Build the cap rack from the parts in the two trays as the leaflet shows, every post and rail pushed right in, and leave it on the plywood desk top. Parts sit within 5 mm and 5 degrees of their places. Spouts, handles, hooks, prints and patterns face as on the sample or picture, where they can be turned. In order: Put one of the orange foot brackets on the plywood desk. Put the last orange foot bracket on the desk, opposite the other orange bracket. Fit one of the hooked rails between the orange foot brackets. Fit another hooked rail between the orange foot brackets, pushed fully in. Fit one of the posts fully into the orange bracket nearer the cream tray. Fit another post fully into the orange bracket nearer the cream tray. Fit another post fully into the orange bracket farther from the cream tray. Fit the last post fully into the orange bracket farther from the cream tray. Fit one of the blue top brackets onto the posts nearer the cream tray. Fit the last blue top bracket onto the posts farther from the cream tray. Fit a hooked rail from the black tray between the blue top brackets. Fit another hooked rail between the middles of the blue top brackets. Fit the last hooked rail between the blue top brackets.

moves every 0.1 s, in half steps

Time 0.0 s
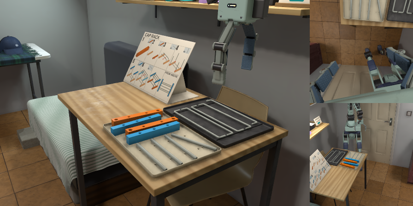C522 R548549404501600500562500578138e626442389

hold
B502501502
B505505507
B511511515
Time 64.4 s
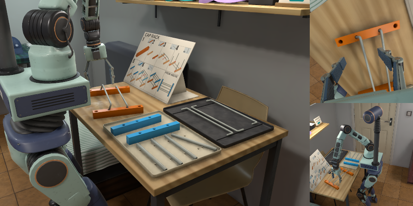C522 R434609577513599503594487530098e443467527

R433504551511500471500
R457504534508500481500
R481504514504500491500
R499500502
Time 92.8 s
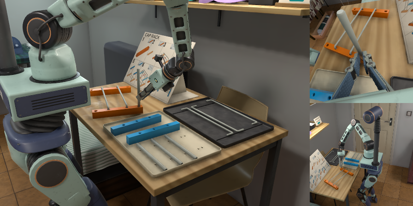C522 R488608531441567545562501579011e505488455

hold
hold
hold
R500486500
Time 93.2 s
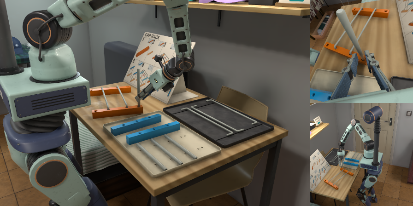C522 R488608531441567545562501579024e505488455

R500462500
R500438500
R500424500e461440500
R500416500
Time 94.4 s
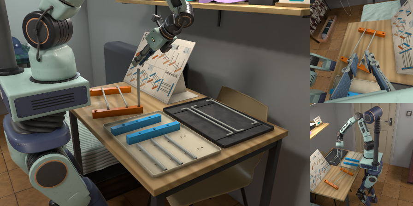C522 R486570533442568545562501579024e484462454

hold
R500502500500500500476
R500504500
R500510500
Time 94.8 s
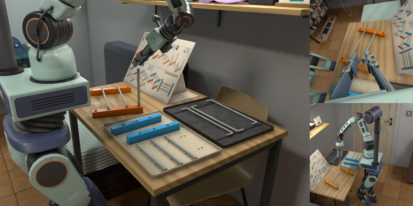C522 R486571533442568545562501579017e484462454

R500516500
R500518500
R498518499
R500520500
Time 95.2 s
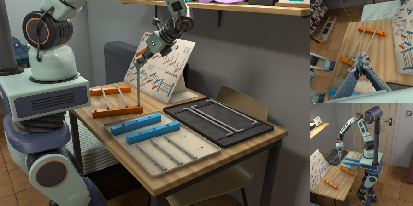C522 R486573533441567545562501579000e487464454

R501528498497500498500
R503530499
R500526500498500496500
R501520498
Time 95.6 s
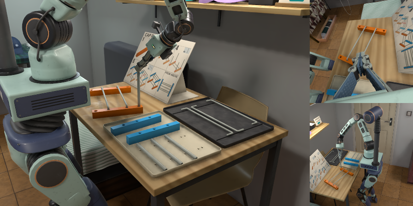C522 R486577533442568545562501579000e488466454

hold
hold
hold
R502518501497502498500
R503522499495502497500
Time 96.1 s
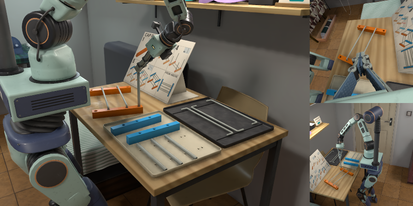C522 R486577532442568545562501579000e488466454

hold
hold
R501506498498500499500
R502490497
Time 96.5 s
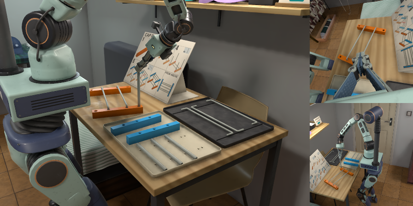C522 R486577532442568545562501578000e488465454

R504478491490498493500
R510476478479498485500
R518498464465498476500
R519514462465498476500
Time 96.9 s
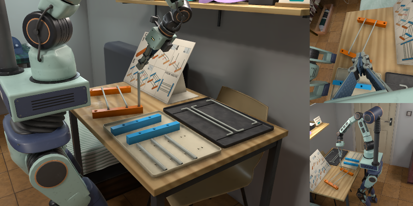C522 R488574527450580534562506578000e479457459

R512510479
R505504493495500497500
hold
hold
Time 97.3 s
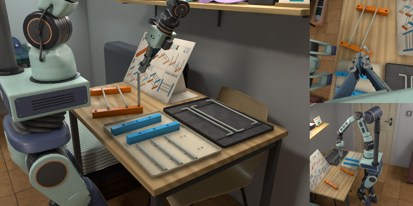C522 R490575525454585527562509578000e476455461

R507508486487500491524
R517518468475500480500
R521526456466500472500
R528530446461500465500
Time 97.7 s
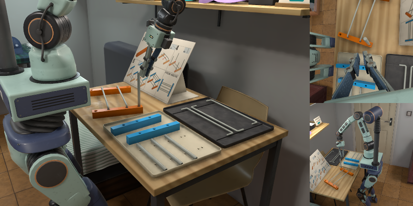C522 R493579519465593513563513576019e471452466

R532534437456502462500
R532536432455502459500
R531538427455504459500
R533538421456504458500
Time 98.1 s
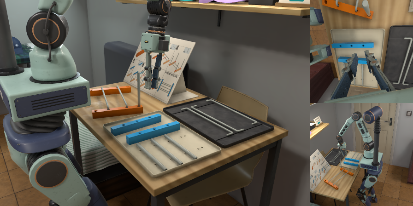C522 R500587504493598482569518570024e465450477

R534542419461504458500
R535542422464506460500
R541546424469508461500
R544548423473508462500
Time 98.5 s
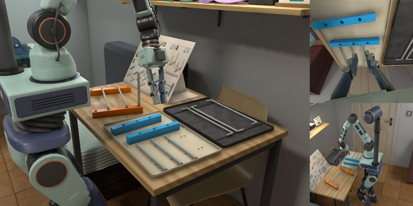C522 R508596488519588457577514563024e467454491

R535550415477508467500
R524548409483508471500
R502544406490508479500
R482538407494508484500
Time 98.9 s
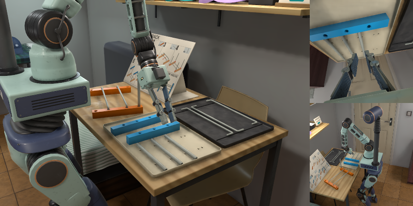C522 R512606469533577445582505556024e473466506

R473528420498508489500
R472520439500506493500
R481512465
hold
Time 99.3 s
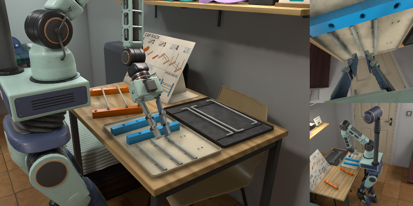C522 R507611455535575444585501553024e477471510

hold
hold
R501516498
R501534498
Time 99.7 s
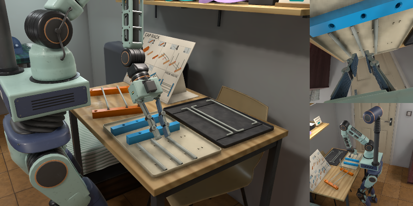C522 R507612455535575443585501553024e478473510

R501542498
R500538500
R499530502
R500520500
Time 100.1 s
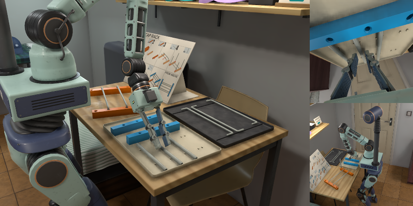C522 R507620455534575443585501553024e483481513

R500510500
hold
hold
R500500500500500500476
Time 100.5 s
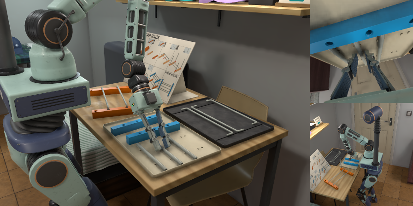C522 R507621455534575443585501553024e484483514

hold
hold
hold
hold
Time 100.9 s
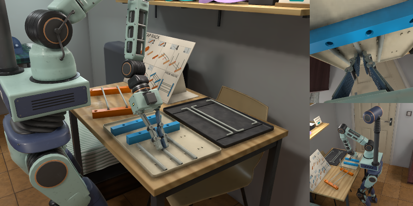C522 R507621455534575443585501553011e484483514

hold
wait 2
R500486500
R502470501
R501460503
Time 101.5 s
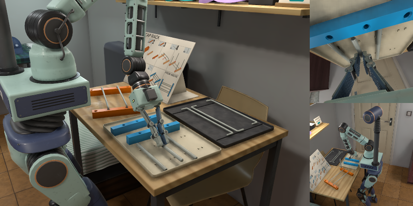C522 R507617455534575443585501553011e482479512

R501456506500498500500
R505454521499496502500
R510456538497494505500
R514462564495490511500
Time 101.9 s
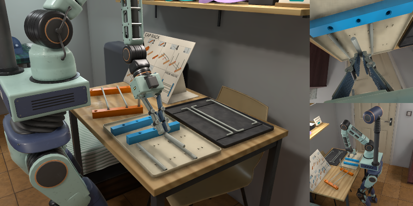C522 R509608461535575444583504556011e474469510

R513468582497488515500
R499470592498486520500
R483468595499484526500
R460468586503484531500
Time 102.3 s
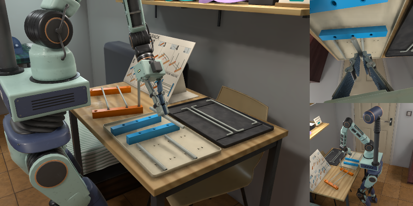C522 R507601481528580446575517565011e467461505

R439470577508484535500
R422470570511484540500
R414472564515486542500
R409476561520488545500
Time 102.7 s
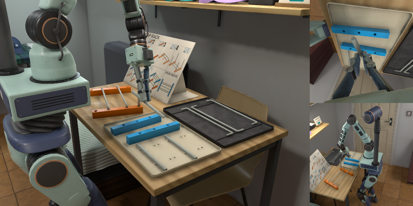C522 R491594497510590457560530575011e462453495

R408482558523488548500
R411486555528490551500
R412488553532492552500
R416492547537494552500
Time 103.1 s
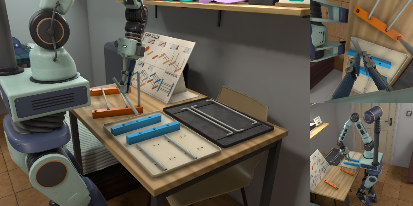C522 R471591509479595476542531585011e463450484

R421494540539496549500
R426498534542498548500e559522439
R426500529543498547500e574534432
R430500524543500547500
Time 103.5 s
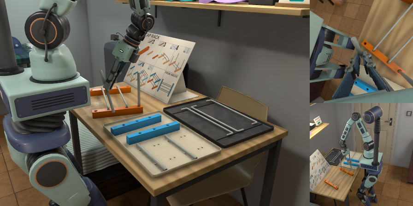C522 R455590516448585502531517594011e474454473

R437500517541502543500
R448500512537504535500
R457500509529504528500
R477500506516502516500
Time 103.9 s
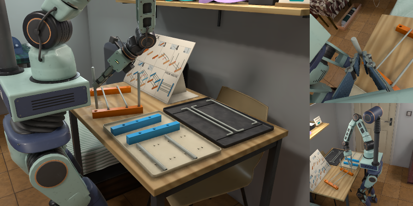C522 R445589519430567522531501595011e489466458

hold
R498500499
R498500499500500500500
R498502499
